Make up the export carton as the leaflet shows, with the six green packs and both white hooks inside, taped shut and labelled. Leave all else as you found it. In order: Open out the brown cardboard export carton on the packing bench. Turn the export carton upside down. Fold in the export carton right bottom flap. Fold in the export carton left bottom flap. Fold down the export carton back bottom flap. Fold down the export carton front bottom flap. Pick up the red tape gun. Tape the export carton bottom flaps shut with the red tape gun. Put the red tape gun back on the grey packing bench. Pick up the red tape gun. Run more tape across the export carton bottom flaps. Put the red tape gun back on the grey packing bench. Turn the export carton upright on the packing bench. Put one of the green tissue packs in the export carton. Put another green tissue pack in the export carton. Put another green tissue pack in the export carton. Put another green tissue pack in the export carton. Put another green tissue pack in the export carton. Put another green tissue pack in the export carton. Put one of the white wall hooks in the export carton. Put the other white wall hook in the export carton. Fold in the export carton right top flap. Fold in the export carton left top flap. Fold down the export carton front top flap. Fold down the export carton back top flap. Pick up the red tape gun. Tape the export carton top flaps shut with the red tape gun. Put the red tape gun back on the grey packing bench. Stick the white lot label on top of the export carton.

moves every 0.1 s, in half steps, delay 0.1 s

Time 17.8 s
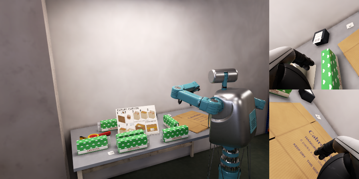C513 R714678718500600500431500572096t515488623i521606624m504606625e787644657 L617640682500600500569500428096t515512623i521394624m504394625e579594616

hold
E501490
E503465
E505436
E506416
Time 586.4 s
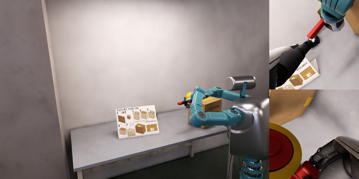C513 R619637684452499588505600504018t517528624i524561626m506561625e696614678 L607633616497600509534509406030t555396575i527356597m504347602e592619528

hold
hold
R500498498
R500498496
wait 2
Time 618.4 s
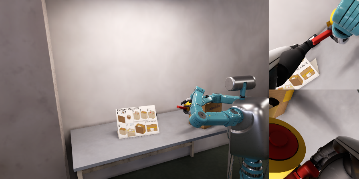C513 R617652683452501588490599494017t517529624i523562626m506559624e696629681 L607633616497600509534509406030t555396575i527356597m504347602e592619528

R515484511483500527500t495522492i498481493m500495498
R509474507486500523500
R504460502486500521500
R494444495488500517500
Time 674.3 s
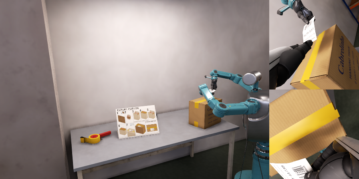C513 R705619725448536423542590513000t516540624i517549625m506545562e789597752 L664635677509597522463524410030t555396575i527356597m504347602e657626583

L500502503
R500508500501498499500 L505506507
R501518501504498498500 L509512511
R500532503507498495500 L518522519
R500544503511496494500 L525530529
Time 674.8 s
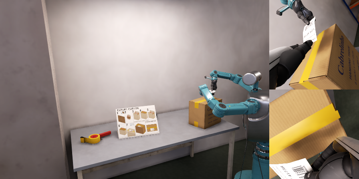C513 R705622725449538423543589515000t516540624i517549625m506545562e789597752 L665637679509597522463524410030t555396575i527356597m504347602e657626584

R500550503512496492500 L528532534500498500500
R500550503512496492500 L528532534
R501546501511498491500 L528528529
R501540501509500490500 L528526526
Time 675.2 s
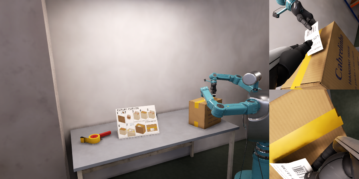C513 R705633726454547425547585524000t516540624i517549625m506545562e788599752 L671644686509597522464523410030t555396575i527356597m504347602e656628588

R501534501509500487500 L526522524
R501528501508500488500e484494491 L528524523
R501522501505500491500 L528528523
R503514500504500493500 L529532521
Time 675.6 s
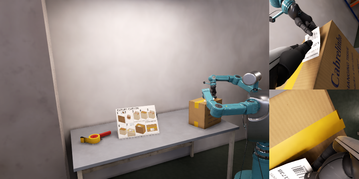C513 R706640726458555428554579529000t516540624i517549625m506545562e785599751 L677649692509597522464524410030t555396575i527356597m504347602e655630592

R500508500 L525536517
L519538512
R500500500 L512534508
L506530503
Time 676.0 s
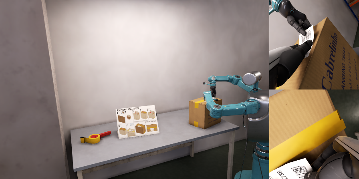C513 R706641726459557429556577530000t516540624i517549625m506545562e784599751 L681657695509597522464524410030t555396575i527356597m504346601e655633595

L504532501500500500500e500506494
L506534503
L509532505i500503504m501504505
L514530508m501507508
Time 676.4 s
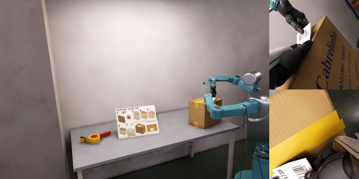C513 R706641726459557429556577530000t516540624i517549625m506545562e784599751 L682660696510596527465529411034t555396575i526352591m503341595e655634594

L520526511i501504506m502508511
L522524512m502510513
L520522511i503507509m503510513
L517522508i503509511m503512514
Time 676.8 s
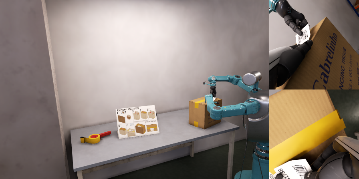C513 R706641726459557429556577530000t516540624i517549625m506545562e784599751 L685661698511595529466531411036t555396575i525351589m502340594e655635595

L510522504i504509511m504513515
L506524500
Li505510511m505511513
Lm505512514
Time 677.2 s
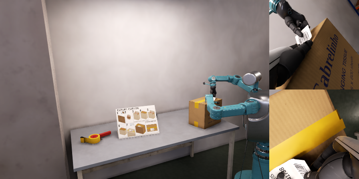C513 R706641726459557429556577530000t517540624i517549625m506545562e784599751 L686661699511595530467532411034t555396575i525353592m502342596e655636595

Li505511512m505513514
Li505511512m505515516
Rt503521491i504480491 Li505512512m505516516
Rt501507498i501493498 Li504512513
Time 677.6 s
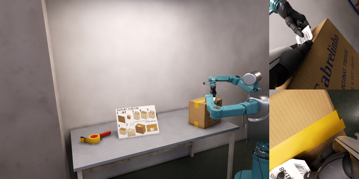C513 R706641726459557429556577530000t517540624i517549625m506545562e784599751 L686660699511595530467532411033t555396575i526354593m504343597e655636595

Rt500499500i500501500 Li504512512m505516516
Rt500499500 Li504512512
Rt500498500i500501500 Li504513513
Rt500498500i500502500 Lm504516516
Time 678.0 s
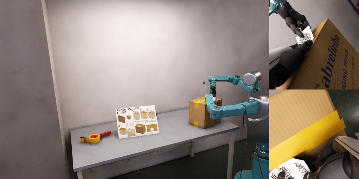C513 R706641726459557429556577530000t517538625i517552625m506545562e784599751 L686660699511595531467532411032t555396575i527355594m504344599e655635596

Rt500495500i499507500m500500502 Li504513513m504517516
Rt500495500i499511499m500497504 Li504514513m504517517
Rt499497500i498511499m500499504 Li504514514m504517517
Ri499508499m500499507 Li504514514m504518517
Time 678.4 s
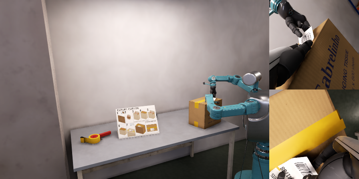C513 R706641726459557429556578530004t516533625i516560625m506544565e784599751 L686660699511595531467533411031t555396575i527356595m504345599e655635596

Rm500501505 Lm504519518
Ri499502500m500500503 Li503515514
R503498503i499500501m500500502 Lm504519518
Ri499499501m500500502
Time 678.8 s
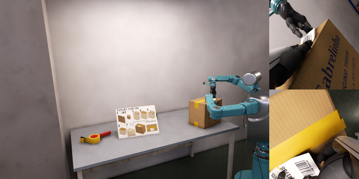C513 R706641726459557429555578530007t516533625i515566625m506544571e784599751 L686660700511594531467533411030t555396575i527356597m504346601e655635596

R501498501i499498501m500500502 Lm504519517
R501498501i500497500m500500502
Rm500500502
R501498501i500498500 Lm504519517
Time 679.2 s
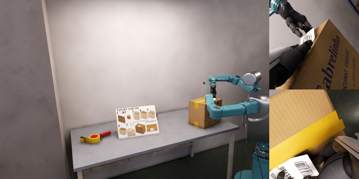C513 R706641726459557429556578530006t515533625i515563626m506543573e784599751 L686660700511594531467533411030t555396575i527357597m504346602e655635596

hold
R503498503i500498500
R506498505 Li503513512
R510498509
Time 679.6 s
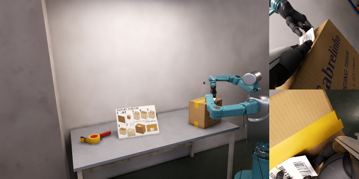C513 R707640726459557429556577530005t515533625i515561626m506543574e784599751 L686660700511594531467533411030t555396575i527357597m504346602e655635596

R518498513i500501500 Lm504520517
R522498518i500501500
R526496519
R528494520
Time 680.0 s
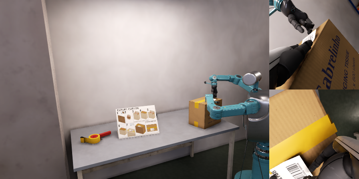C513 R711640729459557429556578530005t515533625i516561626m506544574e788599752 L686660700511594531467533411029t555396575i527357597m504346602e655635596

R528492520 Li503513511
R520494516
R513498509
R506500505 Li503513512
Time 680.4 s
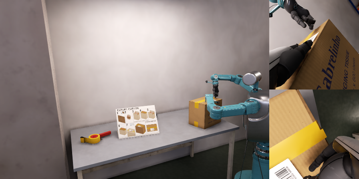C513 R716638733459557429556578530005t515533625i516561626m506544574e793599754 L686660700511594531467533411029t555396575i527357597m504347602e655635596

hold
hold
R499500501 Li503512512
hold
Li503512511
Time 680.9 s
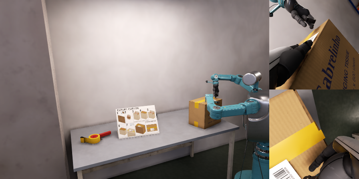C513 R717638733459557429556577530005t515533625i516561626m506544574e794599755 L686660700511594531467533411029t555396575i527357597m504347602e654635596

Li503512511
R497502503
hold
R499502501 Li503511510
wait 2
R509492508 L507532493
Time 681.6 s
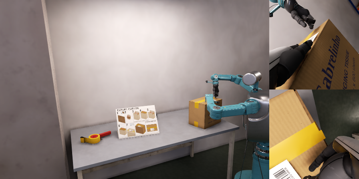C513 R716638733459557429556577530005t515533625i516561626m506544574e794599755 L686660700511594531467533411029t555396575i527357597m504346602e654635596

R523480516499500501500e526490502 L507528493476506508500
R542464528497500506500e544488505 L508520494475506509500
R557450539496500507500e556492508 L511516494475508509500
R565444544495500506500e560494506 L513510495475508509500
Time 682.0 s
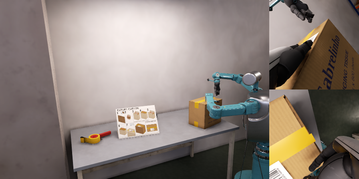C513 R723632738457555428554579529005t515533625i516561626m506544574e799598755 L686658699510595528467530410029t555396575i527358598m503347602e654634597

R564446543495500506500 L515508498475508509500m506519516
R551456533496500504500 L523508505476508508500
R533470523497498503500 L532510510m508516513
R516486512 L537518515483508506500m508513511
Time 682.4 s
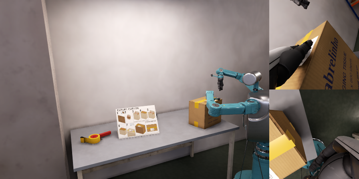C513 R735621745455551427550582527005t515533625i516561626m506544574e810597757 L689655700509597522465524409023t555396575i528363604m503352607e654631601

R506496505500500500500 L540526518i501504504
L535536516i500503503m505511509
L527546512i500502502m504511509
L519556506i500501501m503511509
